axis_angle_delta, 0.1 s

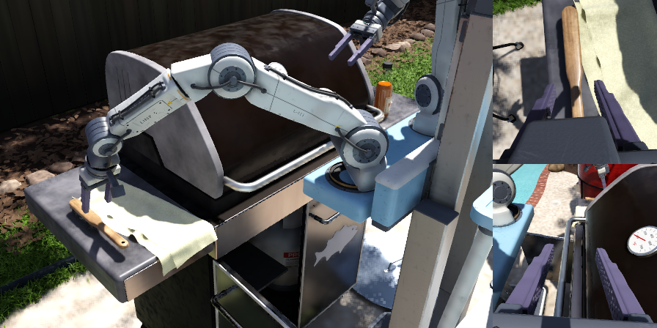R 530 -80 1211, 0 89 -45, 100 0 0, 54. L 709 620 974, 42 -1 -91, 0 -100 1, 49. Camera -244 1031 1673, 62 -59 -52, -69 -72 0

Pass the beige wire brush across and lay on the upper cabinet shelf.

right position: 0.0 0.0 0.0
left position: 1.0 0.0 -1.9
